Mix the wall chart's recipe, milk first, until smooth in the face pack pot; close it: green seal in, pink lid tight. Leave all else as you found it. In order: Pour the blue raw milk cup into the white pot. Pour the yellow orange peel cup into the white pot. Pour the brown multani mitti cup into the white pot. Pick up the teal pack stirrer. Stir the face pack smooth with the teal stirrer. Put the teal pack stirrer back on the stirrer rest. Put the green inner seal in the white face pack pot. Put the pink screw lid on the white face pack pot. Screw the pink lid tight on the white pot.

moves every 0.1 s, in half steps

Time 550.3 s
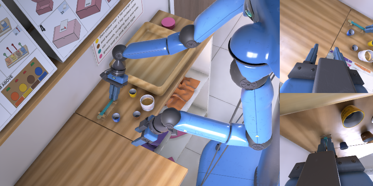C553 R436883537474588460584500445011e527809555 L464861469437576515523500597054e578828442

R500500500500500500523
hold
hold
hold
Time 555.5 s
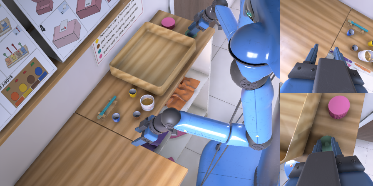C553 R533884637439579510516500599034e585830553 L464861469437576515523500597054e578828442

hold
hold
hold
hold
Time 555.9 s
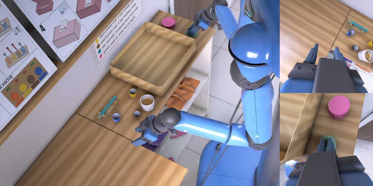C553 R533884637439579510516500599013e585830553 L464861469437576515523500597054e578828442

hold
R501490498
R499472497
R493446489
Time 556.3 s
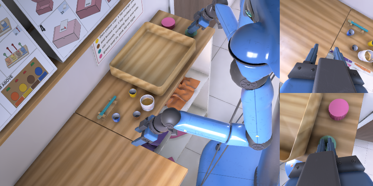C553 R533880636439579510517500599013e585830553 L464861469437576515523500597054e578828442

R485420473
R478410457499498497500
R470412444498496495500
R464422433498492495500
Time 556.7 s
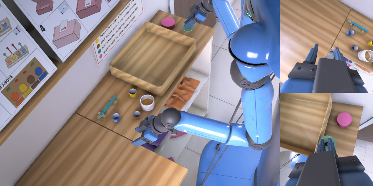C553 R527861626442581509515500599013e586830547 L464861469437576515523500597054e578828442

R458430424498490493500
R456440419500488494500
R454448414501488496500
R450456411501488498500
